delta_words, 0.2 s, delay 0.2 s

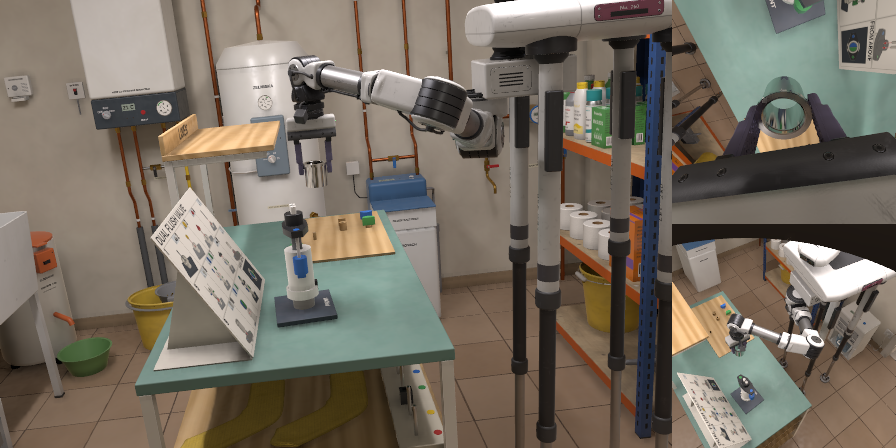R -76 281 1464, -1 100 0, -100 -1 -4, 55. Base. Camera 572, -3 28 96, 100 10 0

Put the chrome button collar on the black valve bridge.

R left 27 up 31 near 94 ccw 16 close 4 B500500500
